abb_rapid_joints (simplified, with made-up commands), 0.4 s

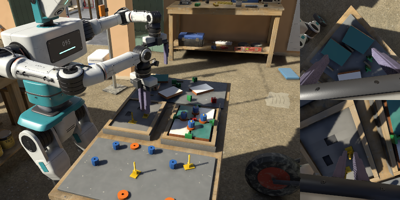R joints 83 -1 -82 68 -99 95 1, 487 53 59, 0 -1 -100, 92 -38 0, 18. L joints 107 82 -99 113 95 -97 1, 376 411 126, 0 0 -100, 50 87 0, 128. Torso joints 369. Camera 969 -827 659, -40 78 -48, 90 44 -4
T_ROB_R: MoveAbsJ [83.0,-0.9,-82.5,68.2,-99.5,94.7,0.8], v10, fine, tool0;
T_ROB_R: g_MoveTo 18.0;
T_ROB_L: MoveAbsJ [106.9,82.4,-98.6,112.8,95.2,-96.6,0.6], v10, fine, tool0;
T_ROB_L: g_MoveTo 128.0;
Set_torso [369.0];

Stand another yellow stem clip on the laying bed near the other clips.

T_ROB_R: MoveAbsJ [87.8,2.8,-79.2,70.0,-95.9,99.4,0.1], v200, fine, tool0;
T_ROB_L: MoveAbsJ [106.9,82.3,-98.6,112.8,95.2,-96.6,0.7], v10, fine, tool0;
